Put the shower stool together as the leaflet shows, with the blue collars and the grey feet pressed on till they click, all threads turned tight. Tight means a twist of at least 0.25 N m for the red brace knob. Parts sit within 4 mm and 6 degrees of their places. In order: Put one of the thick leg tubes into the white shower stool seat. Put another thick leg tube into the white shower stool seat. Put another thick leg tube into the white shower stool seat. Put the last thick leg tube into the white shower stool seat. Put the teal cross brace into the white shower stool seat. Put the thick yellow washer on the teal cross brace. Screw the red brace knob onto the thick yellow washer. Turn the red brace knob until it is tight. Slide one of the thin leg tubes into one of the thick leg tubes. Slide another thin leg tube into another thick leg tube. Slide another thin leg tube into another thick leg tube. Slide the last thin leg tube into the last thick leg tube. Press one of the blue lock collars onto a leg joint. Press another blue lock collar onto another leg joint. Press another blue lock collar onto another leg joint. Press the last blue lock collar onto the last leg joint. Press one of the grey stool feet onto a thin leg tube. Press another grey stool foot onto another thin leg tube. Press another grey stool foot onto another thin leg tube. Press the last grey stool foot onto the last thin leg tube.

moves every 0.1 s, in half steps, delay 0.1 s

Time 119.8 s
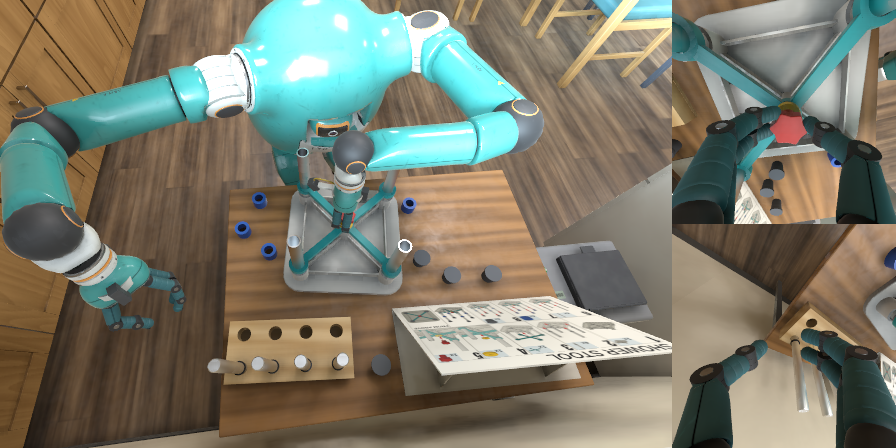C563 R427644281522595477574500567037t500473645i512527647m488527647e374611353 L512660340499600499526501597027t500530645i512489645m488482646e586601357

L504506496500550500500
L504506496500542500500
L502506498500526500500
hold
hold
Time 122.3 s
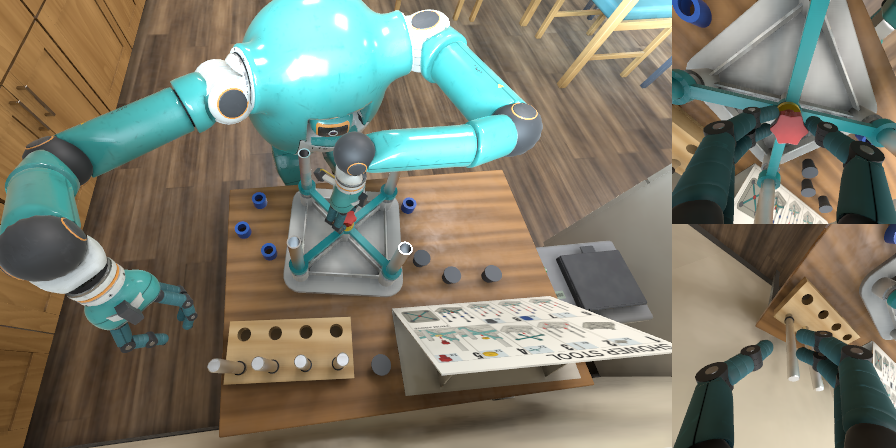C563 R440635272524594477568500573024t500480644i512520646m488521646e384612338 L513660340499600499559501580034t500533645i512486645m488479646e586603357

R548464461496492496500e545496450 L500490500i500484501m500491500
R552464459496492496500e553502445 L500476500t500500501
R548478463498492498500 L502460500t500496500
R542500470498492498500 L506448500500498498500t500493500
R527512481 L522434501500494498500t500495500
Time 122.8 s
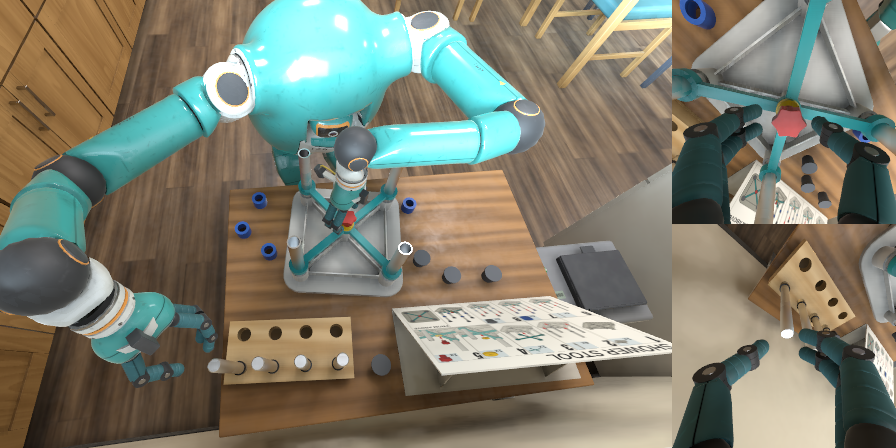C563 R454626262528594478562500579033t500475646i512524647m488524647e397610325 L513655340499600499560501580054t500539645i512468646m488468646e586600358

R512522491498498500500 L546434508502492500500e539458526
R504518498498498500500 L579448514500488500500
L607470518500484500500
L621490520502482500500
R500500500 L625500519502480498500
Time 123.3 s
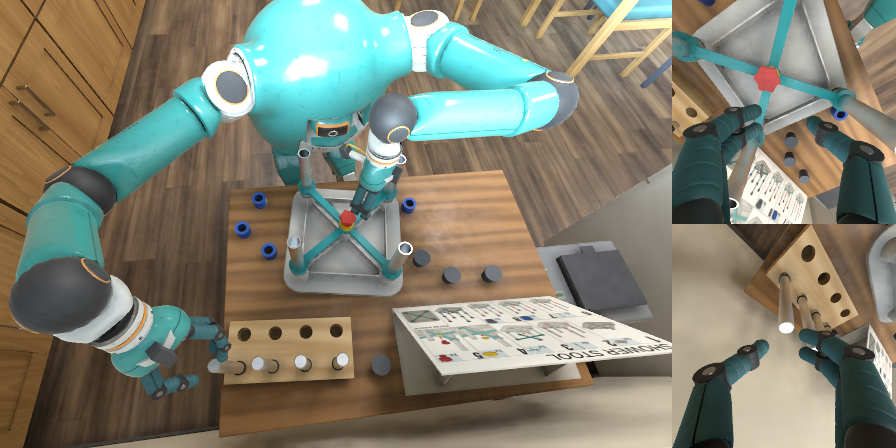C563 R457629259529593477560501580033t500475646i512524647m488524647e399612323 L526641342499600498553502585049t500534645i512468646m488468646e600592366

R500502500 L625506521502480498500e591504585
L623508522502480500500e581504592
L623508522502480500500e573504598
L625508519502480498500
L625506519502480498500
